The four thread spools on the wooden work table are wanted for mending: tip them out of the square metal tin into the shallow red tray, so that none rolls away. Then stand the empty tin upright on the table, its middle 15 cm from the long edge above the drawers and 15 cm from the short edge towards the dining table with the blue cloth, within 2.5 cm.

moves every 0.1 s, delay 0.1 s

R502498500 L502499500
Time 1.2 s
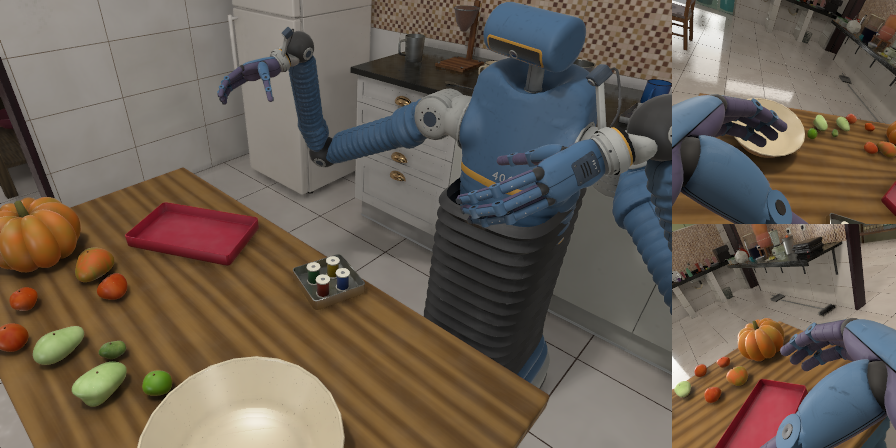C534 R440604561483548414402500519116t515473639i523611642m506611642r489611637e490688657 L558585408433549556559489580117t515527639i523389642m506389642r489389637e671661377

R502496500 L502496500
R502491501e498498494 L502491501e503493501
R502485501e498494491 L502485501e506486502
R503479501e499489491 L503480501e507480503
R503477501500500501500e499485492 L503478501e507478503
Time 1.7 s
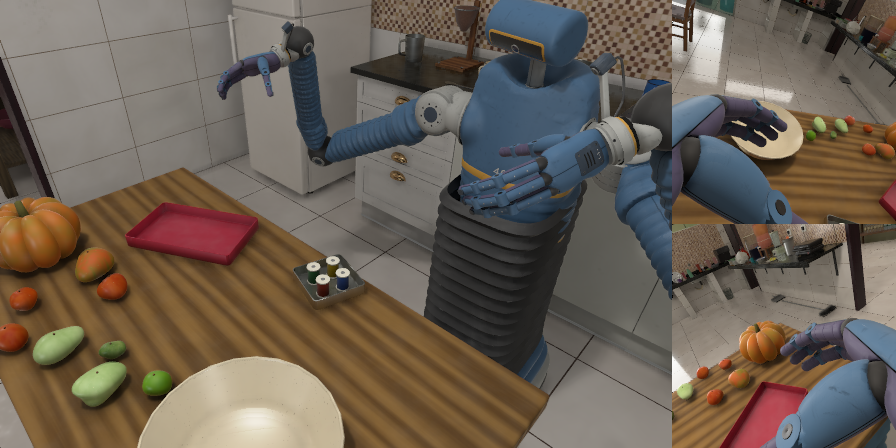C534 R440600561483547414402500519116t515473639i523611642m506611642r489611637e488686655 L558581408433549556559489580117t515527639i523389642m506389642r489389637e672657377

R502473500e497480493 L502473500499500501500e505474502
R501473500500500500500e496478494 L502473500e503474502
R501475500e498480495 L502476500e503477502
R501478500e500483495 L501479500e503479503
R502478500e501483495 L501479500e503479503
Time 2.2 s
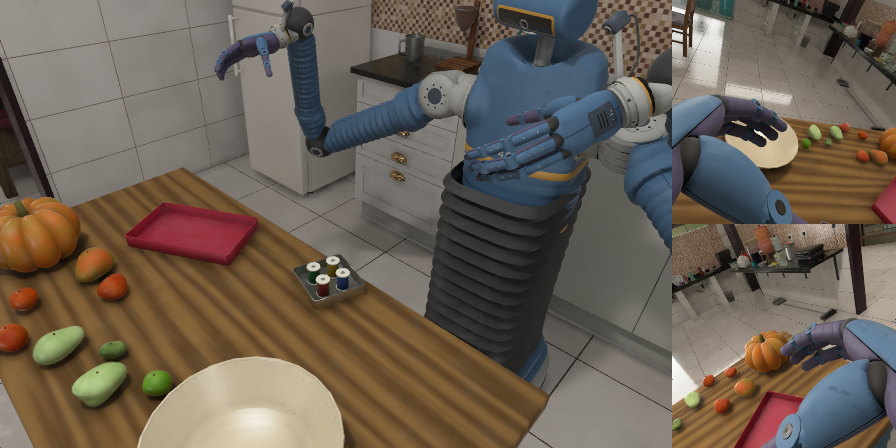C534 R440586561483547413402500519116t515473639i523611642m506611642r489611637e487675651 L558568408432549555559491580117t515527639i523389642m506389642r489389637e675643378

R502478500e501482496 L502479500e503479503
R502479500e501483496 L502479499e503480503
R501479499e501483495 L502479499e502480502
R501478499e500482495 L501479500e502479502
R501478500e501483496 L501480500e503480502
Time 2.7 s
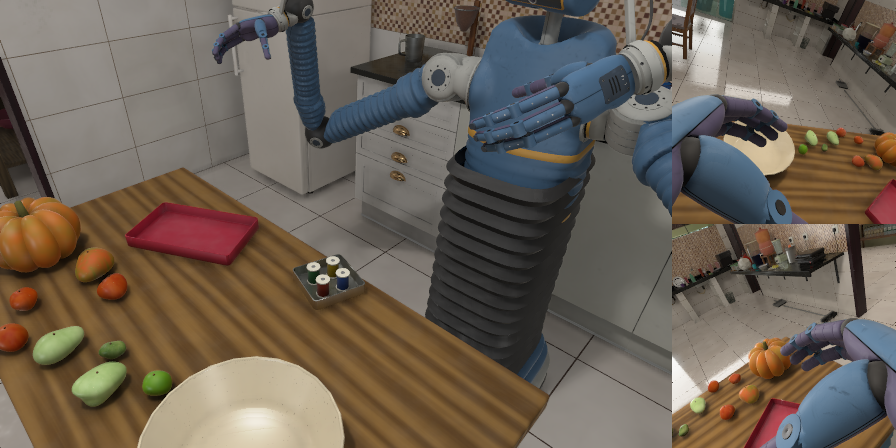C534 R440576561483547413402500519116t515473639i523611642m506611642r489611637e487665649 L558556408432549555559491580117t515527639i523389642m506389642r489389637e677631380

R502479500e501483496 L502480500e503480502
R502478500e500483496 L502479500e502480502
R502479500e500483495 L502480500501500500500e501481502
R501480500e501484495 L502481500e501482502
R501480500e501484495 L501481500e502481502
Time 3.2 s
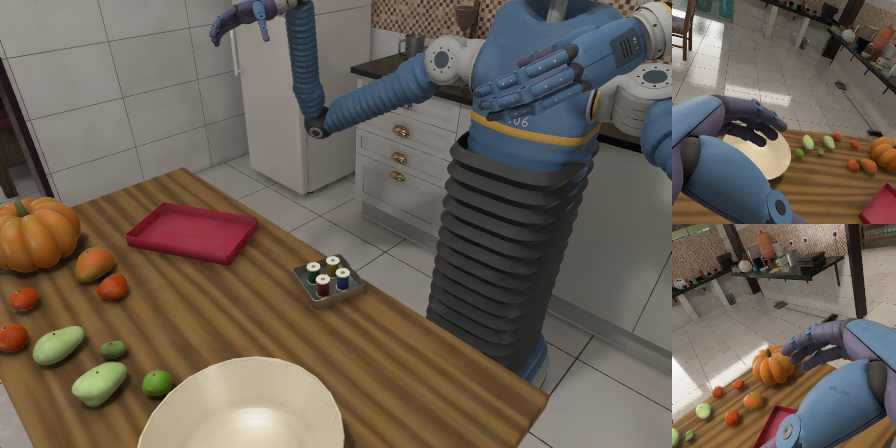C534 R440565561483547413402500519116t515473639i523611642m506611642r489611637e487655647 L558546408433548556559490580117t515527639i523389642m506389642r489389637e678620381

R502480500e501484494 L501481499e502480502
R502479500e500483494 L502480499e502480502
R502480499e501485493 L502481500e502481502
R501485499e504489492 L502486500e504484502
R501491500e503495492 L502492500e504490502
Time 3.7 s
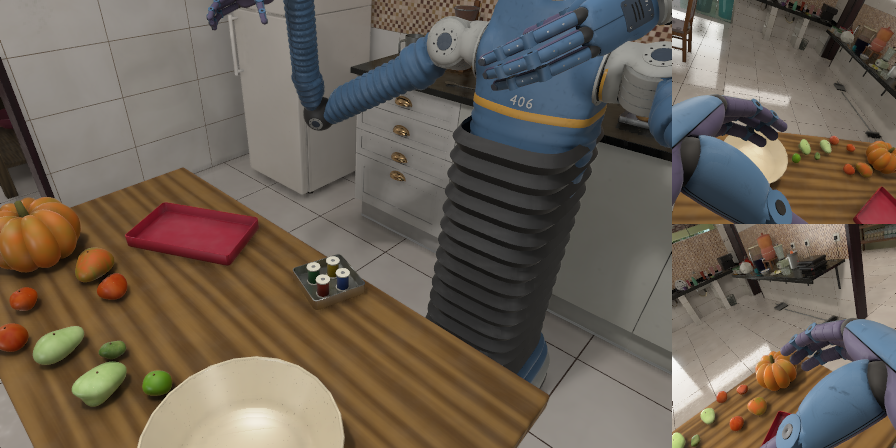C534 R440555561483547413402500519116t515473639i523611642m506611642r489611637e487646644 L558536408433548556559490580117t515527639i523389642m506389642r489389637e679609381

Re501500494
hold
L501497500500500500500
hold
hold
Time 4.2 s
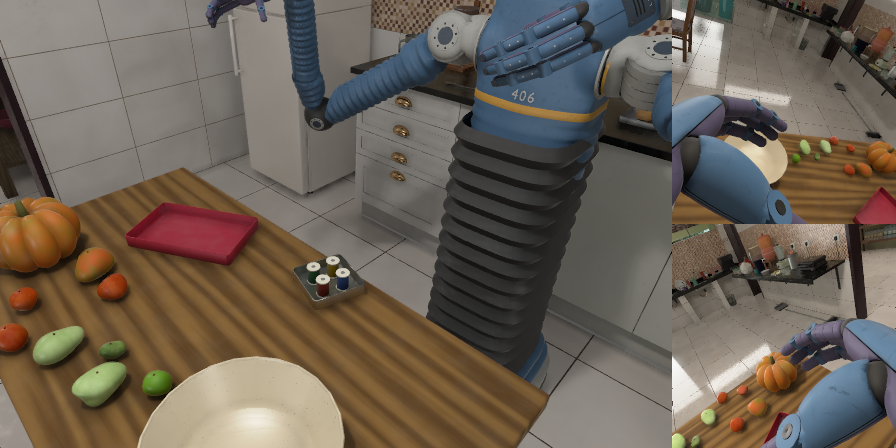C534 R440554561483547414402500519116t515473639i523611642m506611642r489611637e487645641 L557536408433548556559490580117t515527639i523389642m506389642r489389637e681606382

hold
Rr500496501
Rr499472498
Ri501500500r500431474
Rr501427445 L502498500
Rr503453438
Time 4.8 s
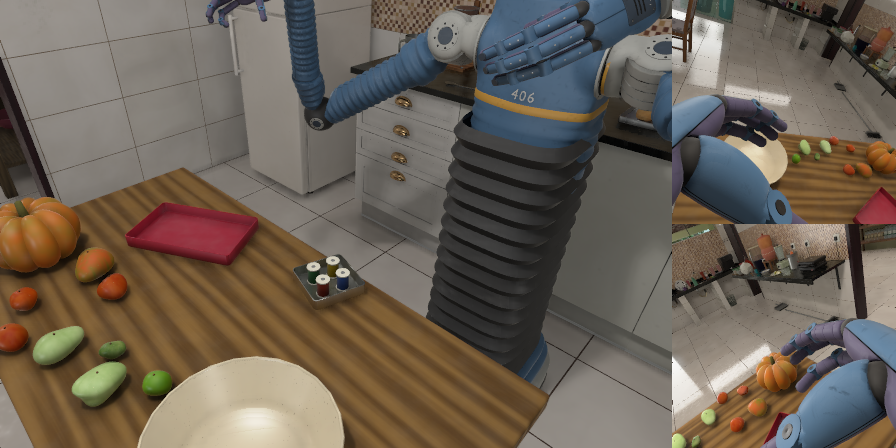C534 R440554561483547414402500519116t515473639i523611642m506611642r489560626e487645641 L558536408433549556559490580117t515527639i523389642m506389642r489389637e681606382

hold
Rr501499484
Rr500500495
R502499499t500502501i500498500m500498500
R503501495t500505502i500494500m500494500
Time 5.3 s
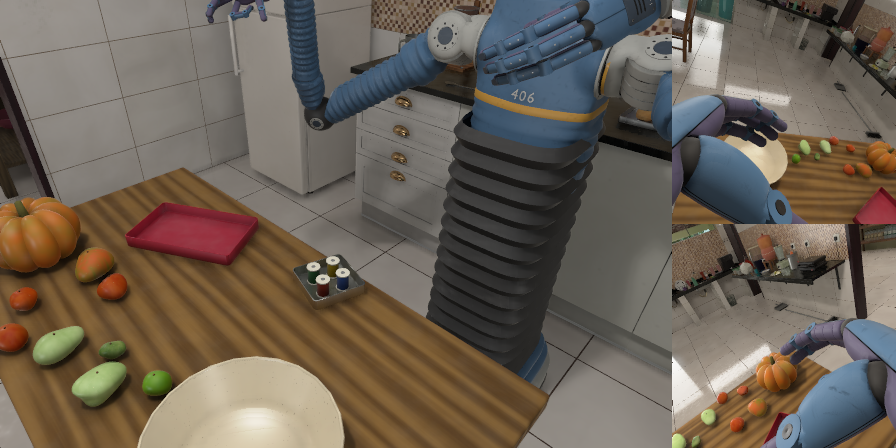C534 R440554561483547414402500519116t515473639i524611642m506611642r491531571e487645642 L558535408433549556559490580117t515527639i523389642m506389642r489389637e681606382

R504506489501500500500t500508502i500491500m500491500
R504513480t500510502i500490500m500489500
R505520472502499502500t500510501i500490500m500489500
R507526465503498503500t500508503i500489500m500489500
R509530460504497504500t500511500i500489500m500489500
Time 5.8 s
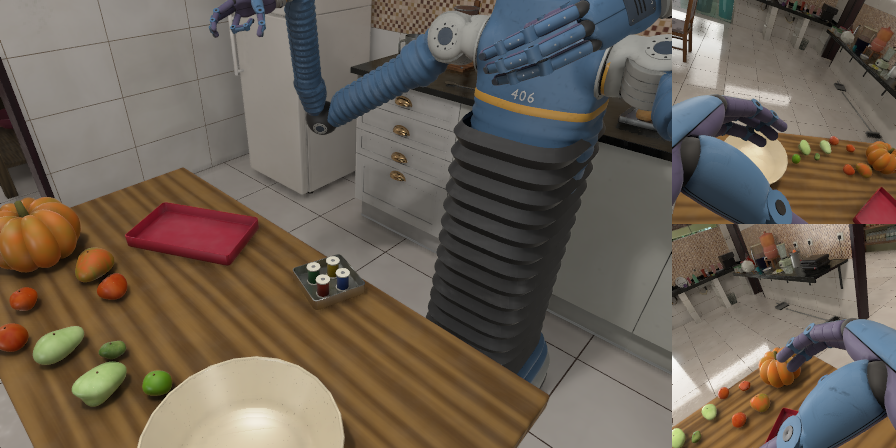C534 R441562550483549415402498518096t515486642i524597642m506597642r491531570e489648640 L558535408433549556559490580117t515527639i523389642m506389642r489389637e681606382

R511533458505497505500t500509500i500489500m500489500
R512534459505497505500t500509499i500489500m500489500
R514533460505497505500t500505500i500489500m500489500
R515534461505497505500t500506499i500489500m500489500
R516535462505497505500t500507499i500489500m500489500
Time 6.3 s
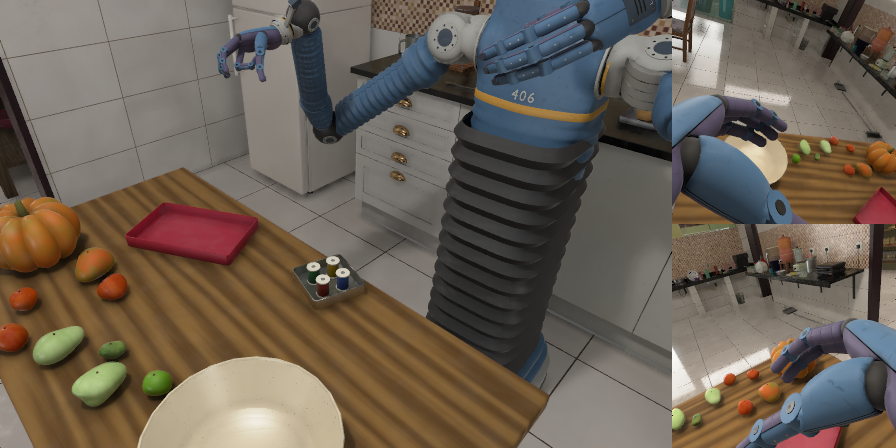C534 R447582528483556419402488513068t515496643i524579642m506579642r491531570e494656638 L558535408433549556559490580117t515527639i523389642m506389642r489389637e681606382

R518535463506497505500t500505500i500489500m500489500
R520535463506497505500t500507501i500489500m500489500e508510495
R521536464505497505500t500509501i500489500m500489500e509511494
R523536467505497505500t500511501i500494500m500493500
R525537468505497505500t500511501i500494500m500495500
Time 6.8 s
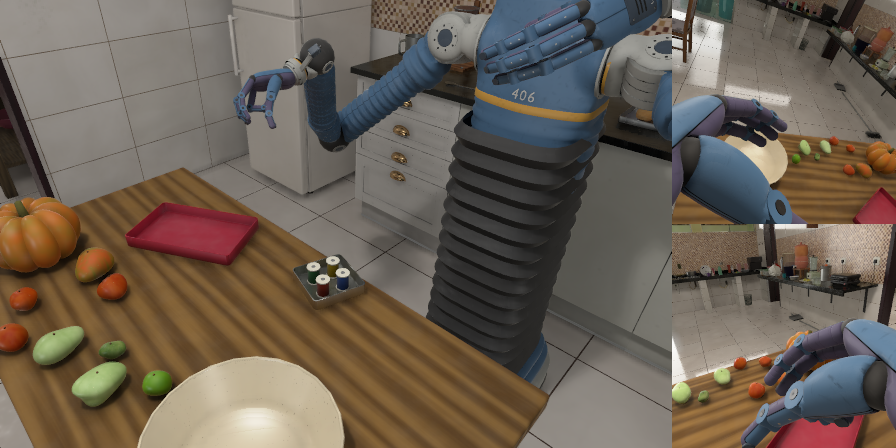C534 R456603508481562424403478506040t515507644i524562642m506562642r491531570e499662634 L558535407433548556559490580117t515527639i523389642m506389642r489389637e681606382

R527536469505497505500t500511500i500496500m500496500
R528536470505497505500t500512500e512515488
R529536472505497505500t500501500e513515490
R531537474506497505500t500511501i499494498m500494498r500501498e515516489
R533537476506497505500t500502500i499500500m501500500r500501500e517517489
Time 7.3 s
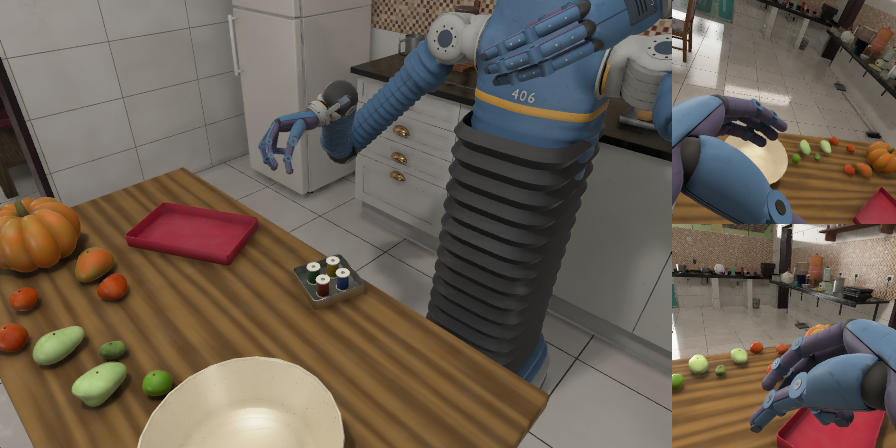C534 R471624492479568430405468498021t515521645i524557642m506557642r491531570e506671628 L558535407433548556559490580117t515527639i523389642m506389642r489389637e681606382

R534536478505497505500t500504499i500501500m500501500r500500501e519517490
R535536479505497504500t500502500i500501500m500501500r500500501e520517490
R536536481505497504500t500501499i501501500m500501500e520517490
R538535483505497505500t500501500i500501500e522516492
R539536485505497505500e523516493
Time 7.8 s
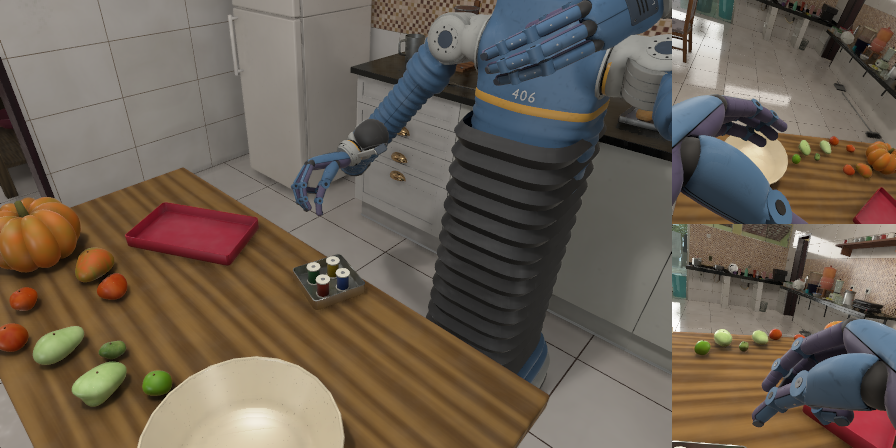C534 R490645481476573436409460489014t515527644i524556642m506556642r491532570e516680623 L558535407433548556559490580117t515527639i523389642m506389642r489389637e681606382

R540534486505497504500e524515494
R539533488505497504500e524514495
R534528491503498503500e522512497
R527521495502499501500
R518514498501499500500
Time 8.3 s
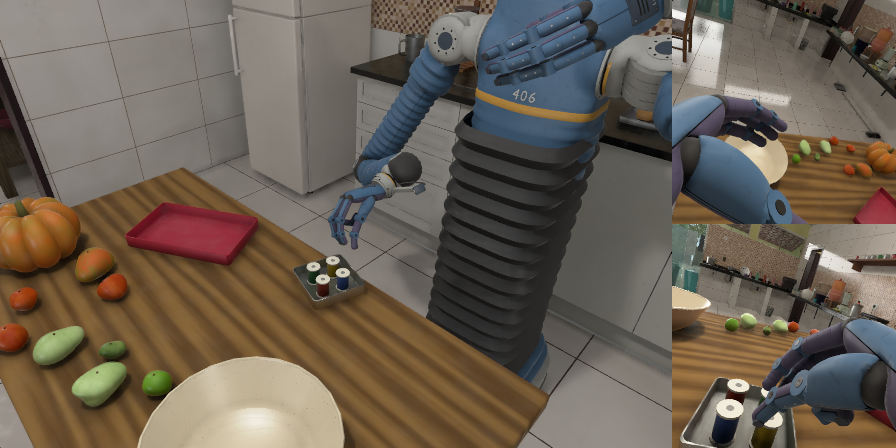C534 R509663474473576441413455482015t515527644i523557642m506557642r491532570e529688620 L558535407433548556559490580117t515527639i523389642m506389642r489389637e681606382

R511508499
hold
hold
hold
hold
hold
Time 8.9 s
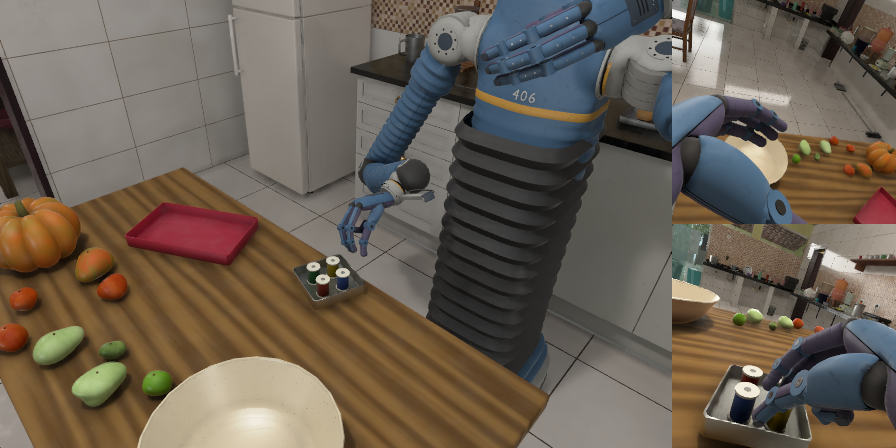C534 R514666473473576441413455481015t515527644i523557642m506557642r491532570e534690620 L558535407433548556559490580117t515527639i523389642m506389642r489389637e681606382

hold
R500498502
R500497502
R500498502
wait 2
R496502500
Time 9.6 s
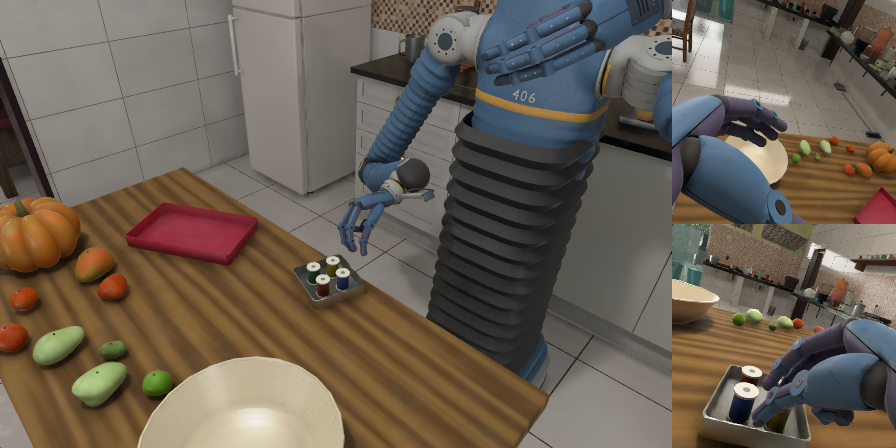C534 R514666474473576441413455481015t515527644i523557642m506557642r491532570e534690620 L558535407433548556559490580117t515527639i523389642m506389642r489389637e681606382

R493506499
R492513499
R494519499499500500500e502498508
R496520500e503499508
R499517501e505500507
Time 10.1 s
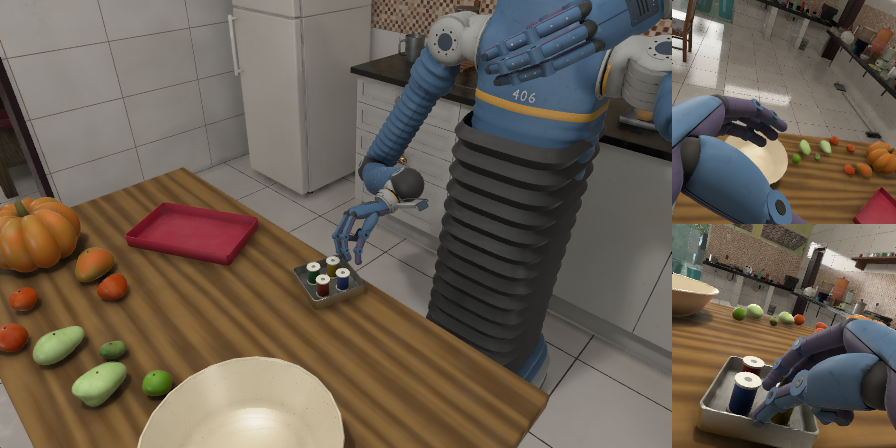C534 R510673472473576441413455482015t515527644i523557642m506557642r491532570e534690622 L558535407433548556559490580117t515527639i523389642m506389642r489389637e681606382

R500515501e505501505
R500512501e504500504
R500509501e503500503
R500505501e502500501
hold
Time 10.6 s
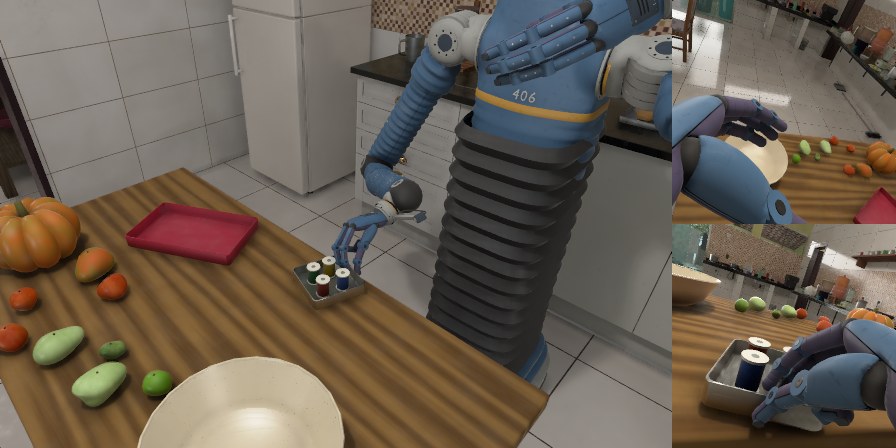C534 R510680472473576440413455482015t515527644i523557642m506557642r491532570e536690626 L558535407433548556559490580117t515527639i523389642m506389642r489389637e681606382

R500499502
hold
hold
R500498501501500499500t500502500i500499500m500499500
R499498501502499497500t500505499i500496500m500496500
R499498500502498496500
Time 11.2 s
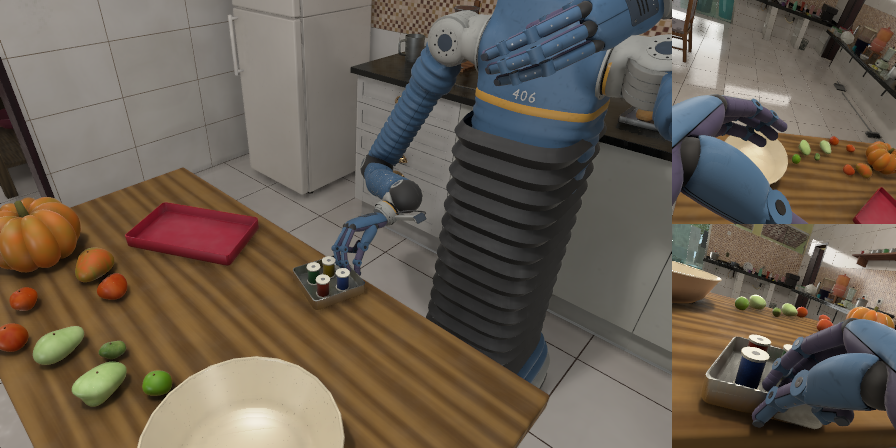C534 R510680472474577441412456481014t515527644i523557642m506556642r491532570e536690626 L558535407433548556559490580117t515527639i523389642m506389642r489389637e681606382

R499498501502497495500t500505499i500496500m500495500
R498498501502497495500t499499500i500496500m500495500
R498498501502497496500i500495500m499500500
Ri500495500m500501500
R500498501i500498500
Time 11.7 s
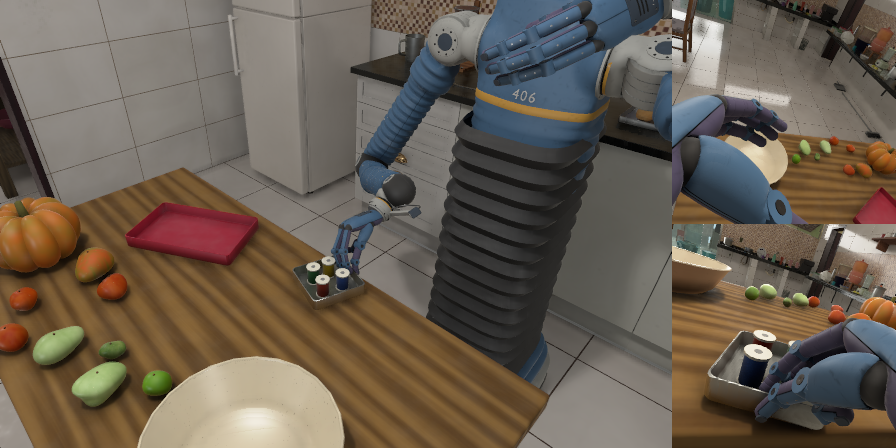C534 R510680472483581443410464475005t515531644i524550642m506551642r491532570e532688625 L558535407433548556559490580117t515527639i523389642m506389642r489389637e681606382

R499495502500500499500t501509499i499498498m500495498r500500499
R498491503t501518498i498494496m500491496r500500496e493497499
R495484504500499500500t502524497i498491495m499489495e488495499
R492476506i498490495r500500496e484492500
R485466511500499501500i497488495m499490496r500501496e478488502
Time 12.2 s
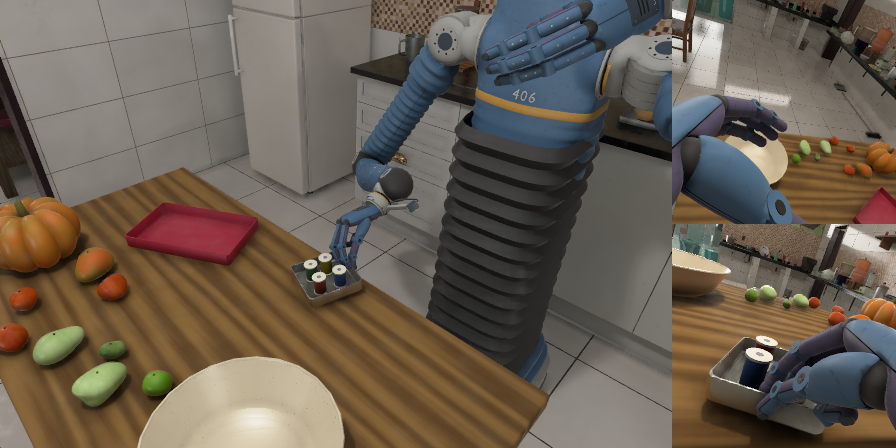C534 R509676473484581443410465474000t515534644i524550642m506549641r491532567e529686625 L558535407433548556559490580117t515527639i523389642m506389642r489389637e681606382

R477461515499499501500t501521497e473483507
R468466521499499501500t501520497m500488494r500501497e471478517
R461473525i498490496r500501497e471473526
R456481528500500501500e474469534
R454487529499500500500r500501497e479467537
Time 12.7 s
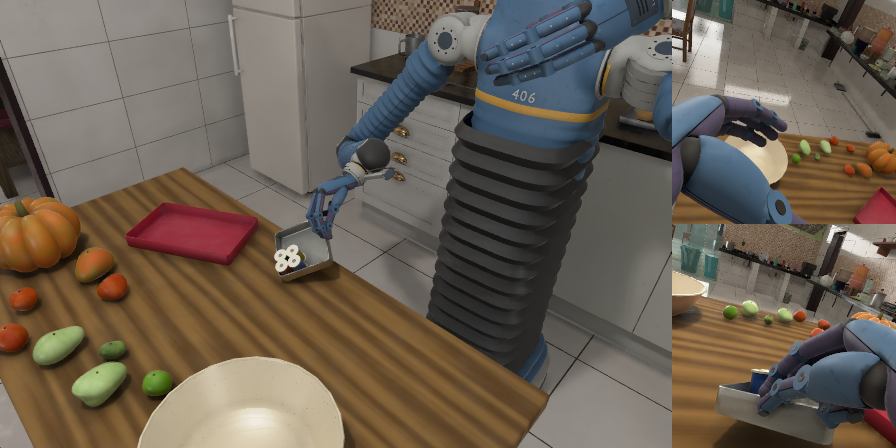C534 R493660483485580442411464473000t516537643i523547641m506548642r491534561e515676632 L558535407433548556559490580117t515527639i523389642m506389642r489389637e681606382

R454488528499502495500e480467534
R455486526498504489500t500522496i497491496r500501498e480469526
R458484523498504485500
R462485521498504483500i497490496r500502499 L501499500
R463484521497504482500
